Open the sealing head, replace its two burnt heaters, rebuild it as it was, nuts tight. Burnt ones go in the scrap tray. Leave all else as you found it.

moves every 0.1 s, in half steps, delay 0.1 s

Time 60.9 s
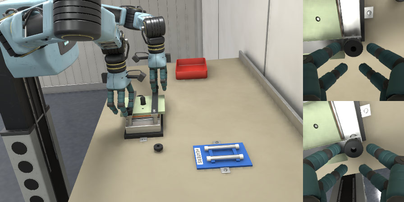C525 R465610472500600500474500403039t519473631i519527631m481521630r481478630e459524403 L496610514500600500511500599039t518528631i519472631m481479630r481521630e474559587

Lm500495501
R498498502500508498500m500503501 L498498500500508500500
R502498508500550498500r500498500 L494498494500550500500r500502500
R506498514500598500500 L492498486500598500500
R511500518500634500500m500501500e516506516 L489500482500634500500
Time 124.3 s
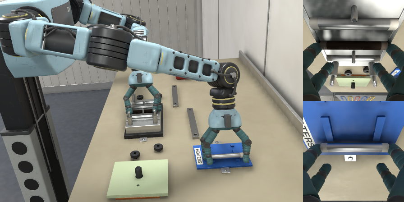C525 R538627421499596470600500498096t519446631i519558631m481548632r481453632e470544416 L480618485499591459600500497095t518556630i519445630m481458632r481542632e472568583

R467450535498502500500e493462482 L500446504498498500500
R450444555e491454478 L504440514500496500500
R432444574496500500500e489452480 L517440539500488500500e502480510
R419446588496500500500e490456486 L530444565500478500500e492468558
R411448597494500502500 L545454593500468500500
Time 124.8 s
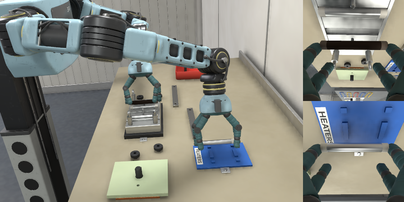C525 R530617430500595469600500498096t519446631i519558631m481548632r481453632e467536411 L482607488500591459600500501095t518556630i519445630m481458632r481542632e472563587

R407446601494500502500 L555462612498460500500
R407446603494500502500 L560472622500456500500
R407448603 L562482626500456500500
R405450601496502502500e513470530 L562492628500456500500
R405454601494502502500i501490502 L562500628500454500500
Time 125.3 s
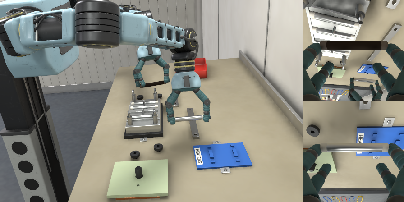C525 R512607450500594466600499498096t519446631i519558631m481548632r481453632e467529412 L494601510511591460596500528095t518556630i519445630m481458632r481542632e463558606

R403466603 L562508628502454500500
R401480607494500502500 L562512630502454500500
R401498607494500502500 L562514628502456500500
R403512605494500502500 L560514628502456500500
R407528601e531518591 L560516628502456500500
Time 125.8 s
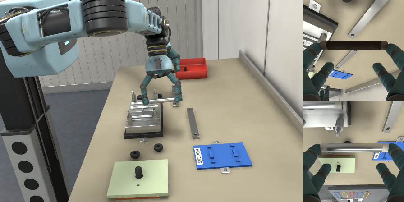C525 R493602470500592462600499498096t519446631i519558631m481548632r481453632e472527424 L507603536523591465583501556095t518556630i519445630m481458632r481542632e451554619

R415540589496500502500e527526591 L560516628502454500500
R438548564e520530573 L560516628502454498500
R461550537e513532546 L560516626502454498500
R482538513e505520520 L560516626502456498500
Ri501489502 L560514624500456498500
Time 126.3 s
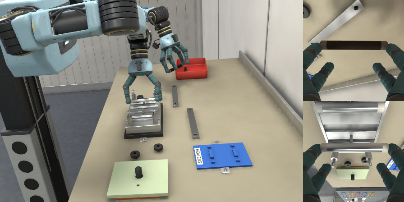C525 R480610485499591459600500498096t519446631i519558631m481548632r481453632e476532437 L520607562532591474561501579095t518556630i519445630m481458632r481542632e443551625

L560514624500454500500
L560512626500454500500
L560514626502454500500
Ri501489502 L558516624502456498500
Ri501489502 L558518620502458498500e518502491
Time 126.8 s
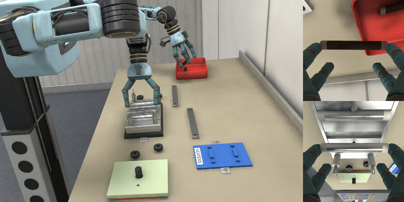C525 R480612485499591459600500498096t519446631i519558631m481548632r481453632e476532437 L532610588538591485534501594095t518556630i519445630m481458632r481542632e441551626

Ri501489502 L555518610502460498500
Ri501489502 L543520589502466500500
Ri501489502 L530520563502476500500
Ri501489502 L517516535502486500500
Ri501489502
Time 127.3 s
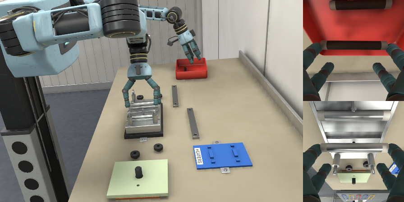C525 R480612485499591459600500498096t519446631i519558631m481548632r481453632e476532437 L542614608540591495511501599095t518556630i519445630m481458632r481542632e445552624

Ri501489502
Ri501489502
Ri501489502
Ri501489502
Ri501489502
Ri501489502
R498500496i501489502 L496496496i501513502m500501500r500499500
Ri501489502
Ri501489502 L496496496
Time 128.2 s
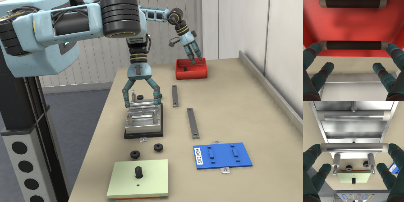C525 R480612485499591459600500498096t519446631i519558631m481548632r481453632e476532437 L543615609541591496510500600095t518556630i519445630m481459632r481541632e445552623

Ri501489502
Ri501489502
Ri501489502
Ri501489502
R496504498i501489502 L498502498
R496514496500502500500i501489502 L498514498
R496524496i501489502 L498528498
R496528496i501489502 L498542498
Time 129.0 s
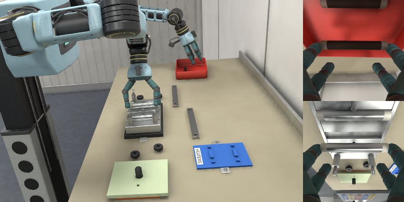C525 R480613485499591459600500498096t519446631i519558631m481548632r481453632e476533437 L543616608541591496510500600095t518556630i519445630m481459632r481541632e446553623

R496528496i501489502 L498546498
R498524498i501489502 L496546498
R498520498t500503500i501494501 L496538498
Rt500501500i500499500 L496528498
R496502498t500498500i500502500m500502500r500498500 L498520498t500496501i500507501
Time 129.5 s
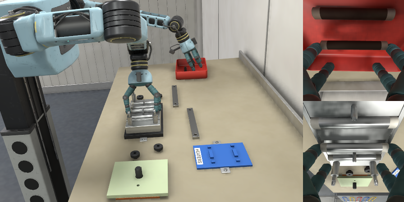C525 R480619484498591459600500497096t519445631i519558631m481548632r481453632e476536438 L543625608540591496510500600095t518556630i519445630m481459632r481541632e447556622

R496490498t500496500i500504500m500505500r500495500 Lt500499500i500501500
R498486498t500492500i500508500m500511500r500488500 Lt500502500i500498500m500498500r500502500
Rm500511499r500488499 Lt500504500i500496500m500495500r500505500
Rt500496500i500501500m500509499r500490499 Lt500509500i500492500m500485500r500515500
Rt500500501i500497501r500494499 Lt500509501i500491501m500480500r500520500
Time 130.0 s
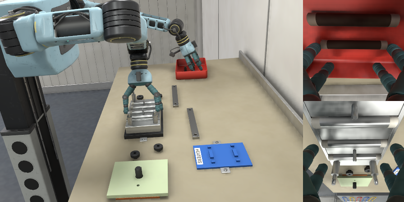C525 R480617484499591459600500497112t519437630i519566630m481558632r481443632e476535437 L543628608541591496510500600102t518560630i519442630m481457632r481543632e447557621

Rm500503499 Lt500502501i500496501
Lm500490499r500510499
R498496498i500499500 L496496498m500496499r500504499
R498482498m500501500 L496482498t501498500i500502500
R498464494t500504500i500496500m500495500r500504500 L496462496
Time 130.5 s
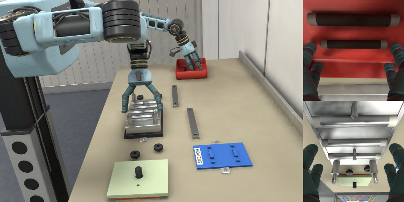C525 R480617484499591459600500497108t519438631i519562631m481561631r481439632e476535437 L543627608540591496510500600111t518563631i519436631m481438631r481562631e447556621

R497442472504500500500t500511500i500488500m500488500r500511500 L490438484500510502500
R496428444508500500500 L481424467502524506500
R497434406514500498500t500510500i500489500m500489500r500510500e458454379 L464436435504548512500
R496452380518500499500t500510499i500489499m500489499r500510499e438466356 L451460404505570518500t500496500i500505500m500505500r500495500
R494478362520502499500t500510500i500489500m500488500r500510500e417482341 L439482384509586522500t500489500i500513500m500512500r500488500
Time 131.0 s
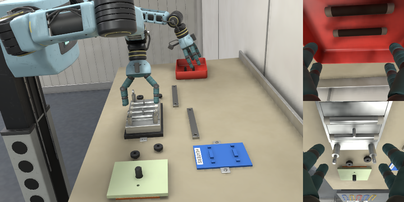C525 R480606475499593464600500497084t519450632i519550631m481549631r481450632e471527420 L540616602536593491525500597108t519562631i519438631m481438631r481562631e445553623

R494500356520502501500t500511500i500489500m500488500r500510500e399502343 L436494374511594524500t500489500r500488500
R494516356520502501500t500512500i500488500m500488500r500511500e382516352 L432502370515596522500t500489500i500512500m500511500r500489500
R492528356520500501500t500511500i500488500m500488500r500511500e366528364 L432506370517598521500t500489500i500512500m500511500r500489500
R492532356520500499500t500512500i500488500m500488500r500511500e355536384 L430512370521598519500t500489500i500512500m500511500r500489500
R492534356520500499500t500512500i500488500m500488500r500512500 L428520372524598517500t500489500i500512500m500511500r500489500
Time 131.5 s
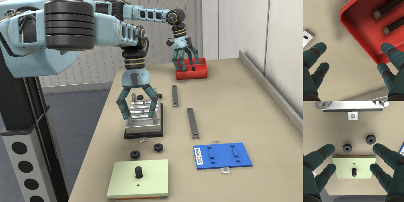C525 R479607448499598479600500497050t519467631i519534631m481532631r481465632e447530390 L527616577513598485578499563075t519546632i519455631m481453631r481546631e452554619

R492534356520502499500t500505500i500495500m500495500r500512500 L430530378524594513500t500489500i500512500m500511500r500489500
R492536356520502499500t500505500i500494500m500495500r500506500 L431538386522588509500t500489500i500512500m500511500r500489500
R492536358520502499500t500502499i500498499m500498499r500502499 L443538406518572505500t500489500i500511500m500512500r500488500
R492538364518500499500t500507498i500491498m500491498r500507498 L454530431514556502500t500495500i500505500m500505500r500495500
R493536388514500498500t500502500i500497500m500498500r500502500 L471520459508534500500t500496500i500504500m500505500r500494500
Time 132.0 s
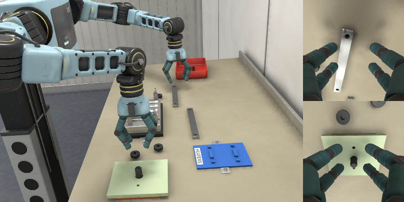C525 R479614420499600494600500496031t519477631i519524631m481523631r481476631e417539378 L514622555500600497600500508042t519529632i519471631m481469632r481531631e460558610

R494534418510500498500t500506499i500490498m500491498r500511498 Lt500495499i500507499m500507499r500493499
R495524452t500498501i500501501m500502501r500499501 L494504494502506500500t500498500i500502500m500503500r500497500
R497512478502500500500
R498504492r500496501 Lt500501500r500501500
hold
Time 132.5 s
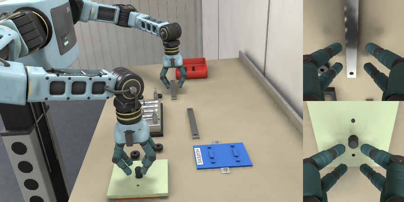C525 R478619406500600500600500496025t519479631i519520631m481520631r481480631e410541378 L511624551500600500600500497035t519526631i519475631m481473631r481526631e461559608

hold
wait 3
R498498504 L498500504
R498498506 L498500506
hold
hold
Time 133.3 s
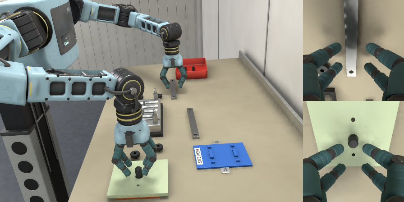C525 R478619407500600500600500496027t519478631i519521631m481521631r481479631e411541378 L511624551500600500600500497036t519526631i519474631m481473631r481527631e461559609

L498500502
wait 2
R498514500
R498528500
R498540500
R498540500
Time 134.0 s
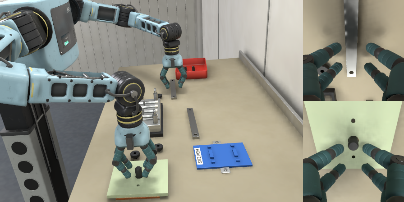C525 R478622407500600500600500496027t519478631i519522631m481521631r481478631e412541378 L511624552500600500600500497036t519526631i519474631m481473631r481527631e461559609

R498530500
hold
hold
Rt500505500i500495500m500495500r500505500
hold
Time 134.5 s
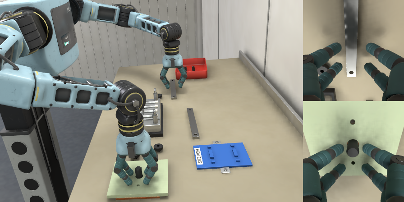C525 R478626407500600500600500496026t519479631i519521631m481521631r481479631e414541378 L511624552500600500600500497036t519526631i519474631m481473631r481527631e461559609

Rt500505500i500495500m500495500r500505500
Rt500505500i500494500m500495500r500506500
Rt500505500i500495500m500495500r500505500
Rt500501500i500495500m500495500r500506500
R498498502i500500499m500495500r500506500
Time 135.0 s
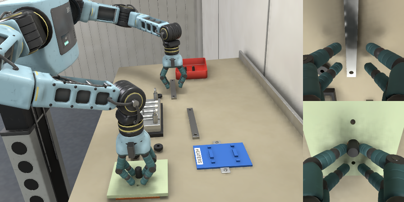C525 R478626407500600500600500496015t519484632i519515632m481513631r481487631e413541378 L511624552500600500600500497036t519526631i519474631m481473631r481527631e461559609

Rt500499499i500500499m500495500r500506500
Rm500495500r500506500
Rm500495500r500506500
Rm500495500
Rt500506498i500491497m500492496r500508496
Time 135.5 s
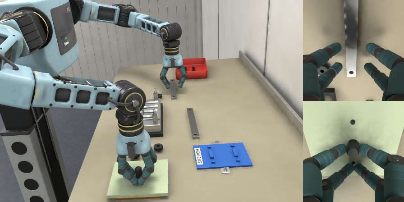C525 R478626407500600500600500496017t519483631i519516631m481508632r481494632e413541378 L511624552500600500600500497036t519526631i519474631m481473631r481527631e461559609

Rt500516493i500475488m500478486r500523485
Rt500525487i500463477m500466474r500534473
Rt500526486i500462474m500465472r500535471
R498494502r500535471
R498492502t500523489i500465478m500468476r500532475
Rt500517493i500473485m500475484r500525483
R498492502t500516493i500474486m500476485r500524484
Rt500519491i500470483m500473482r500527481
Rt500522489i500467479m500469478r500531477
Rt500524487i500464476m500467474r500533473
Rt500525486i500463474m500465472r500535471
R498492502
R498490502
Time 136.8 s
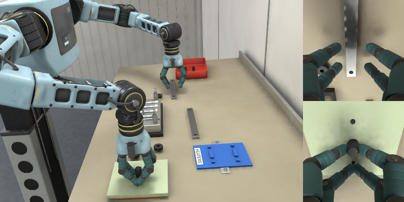C525 R478626406500600500600500496011t519486630i519513631m481506630r481496630e413541378 L511624551500600500600500497036t519526631i519474631m481473631r481527631e461559609

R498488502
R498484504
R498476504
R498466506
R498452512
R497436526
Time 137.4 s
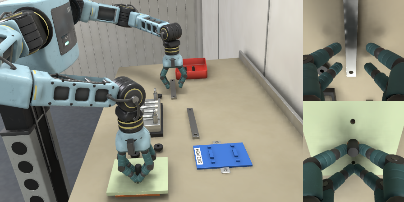C525 R478623407500600500600500496011t518486630i519513631m481506630r481496630e412541378 L511624551500600500600500497036t519526631i519474631m481473631r481527631e461559609

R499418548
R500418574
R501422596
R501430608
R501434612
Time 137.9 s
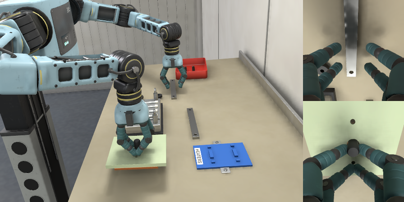C525 R479610418500600499600500496011t518486630i519513631m481506630r481496630e414540378 L511624551500600500600500497036t519526631i519474631m481473631r481527631e461559609

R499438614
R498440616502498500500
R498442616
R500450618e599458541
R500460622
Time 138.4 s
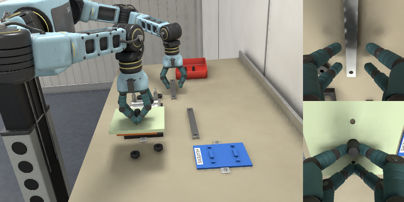C525 R479598443500600499600500497011t518486630i519513631m481506630r481496630e434533383 L511624551500600500600500497036t519526631i519474631m481473631r481527631e461559609

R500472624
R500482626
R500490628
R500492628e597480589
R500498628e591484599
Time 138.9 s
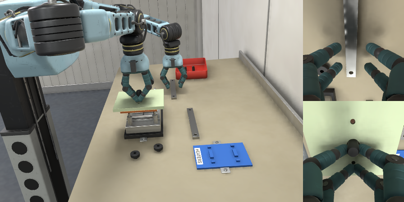C525 R480596468500600498600500497011t518486630i519513631m481506630r481496630e455527397 L511625552500600500600500497036t519526631i519474631m481473631r481527631e461559609

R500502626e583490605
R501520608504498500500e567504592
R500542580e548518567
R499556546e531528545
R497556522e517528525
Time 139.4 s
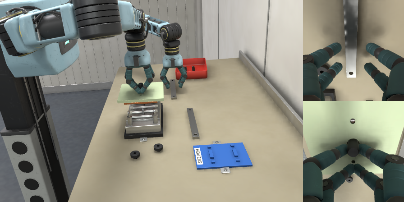C525 R480602487499600499600501498011t518486630i519513631m481506630r481496630e468528415 L511625552500600500600500497036t519526631i519474631m481473631r481527631e461559609

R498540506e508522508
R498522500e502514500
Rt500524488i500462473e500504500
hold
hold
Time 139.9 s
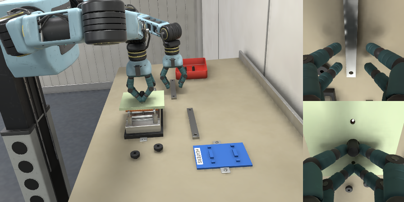C525 R480608488499600499600501498011t518486630i519513631m481506630r481496630e469531416 L511624552500600500600500497036t519526631i519474631m481473631r481527631e461558609

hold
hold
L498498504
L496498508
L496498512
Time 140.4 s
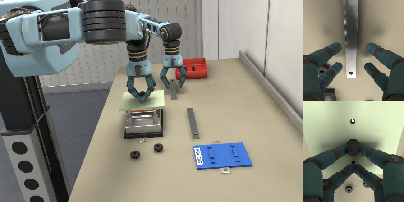C525 R480608488499600499600501498011t518486630i519513631m481506630r481496630e469530416 L511625552500600500600500497036t519526631i519474631m481473631r481527631e461558609

R498494500 L496498514
R498496500 L498498514
L498498516
R496496498 L498498516
L496498516
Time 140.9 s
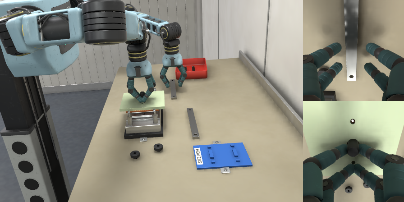C525 R480608488499600500600501498011t518486630i519513631m481506630r481496630e469531416 L511625555500600500600500497036t519526631i519474631m481473631r481527631e459558611

R496494498 L496498514
L496496514
L498496514
R498494500 L498498516
L498498516
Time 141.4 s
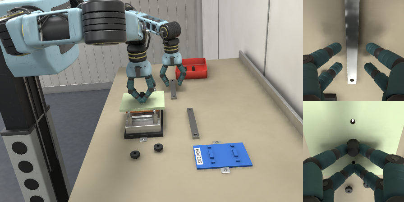C525 R480608488499600500600501498011t518486630i519513631m481506630r481496630e469531416 L511624558500600500600500497036t519526631i519474631m481473631r481527631e458557613

L498498514
R496494500 L496498514
R496494498 L496498514
R496496498 L496498516
L498498516
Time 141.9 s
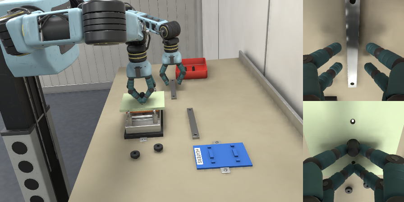C525 R480609488499600500600501498011t518486630i519513631m481506630r481496630e469531416 L511624562500600500600500497036t519526631i519474631m481473631r481527631e456557614

L498498514
R498494500 L498498514
L498498514
L498498516
R496494500 L496498514
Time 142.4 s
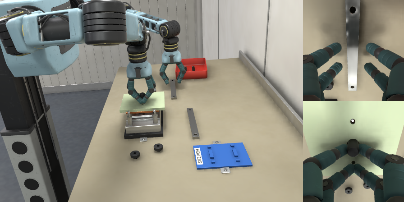C525 R480609488499600499600501498011t518486630i519513631m481506630r481496630e470531416 L511624564500600500600500497036t519526631i519474631m481473631r481527631e455556615

R496496498 L496498514500502500500
L496498514
R498496498 L498498514
R498496500 L498498516
R498496500 L498498516
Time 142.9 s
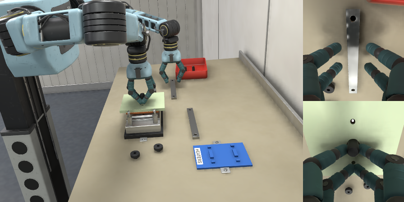C525 R480610488499600499600501498011t518486630i519513631m481506630r481496630e470531416 L511624568500600500600500496036t519526631i519474631m481473631r481527631e453555617

L496498514
R496498498 L496498512
R496500498
R496502498
R498504500
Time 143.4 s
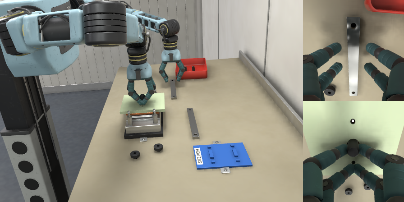C525 R480611488499600499600501498011t518486630i519513631m481506630r481496630e470532416 L511624570500600500600500496036t519526631i519474631m481473631r481527631e452555618

R498504500
R498504500
hold
hold
hold
